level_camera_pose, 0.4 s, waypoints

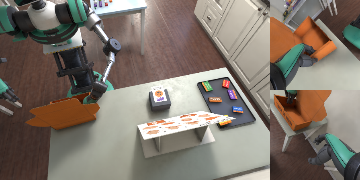R -745 765 441, 1 100 -1, 63 -2 -77, 62, tips 15 8 125, 23 85 126, 6 86 125, -10 40 66, -22 39 60. L -291 875 413, 10 99 -2, 97 -10 23, 4, tips 15 -49 123, 23 -68 124, 6 -68 124, -11 -43 56, -22 -41 51. Base. Camera 927, -3 86 52, 100 4 0
R314691360501600499563498423062t500500500i500500500m500500500r500500500l500500500 L427719353510599498597490523004t500500500i500500500m500500500r500500500l500500500 B500500500

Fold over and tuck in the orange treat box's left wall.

R314691360501600498564498423062r500500499l500501499 L428719353510599498597491524000t503472485i498514496m499513495r501500500 B499546496
